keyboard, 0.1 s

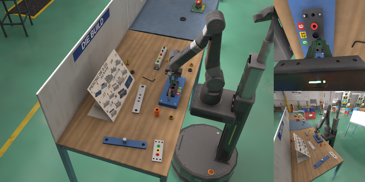R 228 1403 1446, -1 100 0, -94 0 33, 19. Base. Camera 1493, -1 72 70, 100 2 0

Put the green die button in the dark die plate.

> d4 f5 w3 x18
